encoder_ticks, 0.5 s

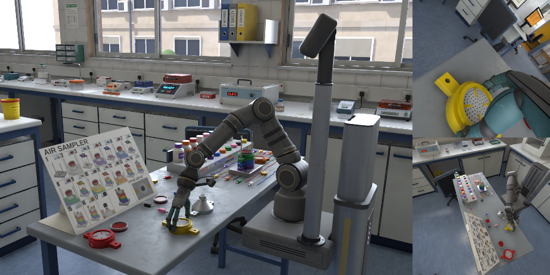R joints 9 28 59 113 8 26 -55, 324 349 22, 0 0 -100, 1 100 0, 74, tips 13 -2 104, 18 85 105, 3 84 105. Torso joints 438. Base. Camera -348 1342 606, 49 -84 -24, -86 -51 1
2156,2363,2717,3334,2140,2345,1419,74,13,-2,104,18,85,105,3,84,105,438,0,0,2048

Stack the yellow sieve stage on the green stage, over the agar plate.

2172,2347,2733,3329,2150,2364,1419,58,14,19,105,17,73,107,4,77,106,438,0,0,2048
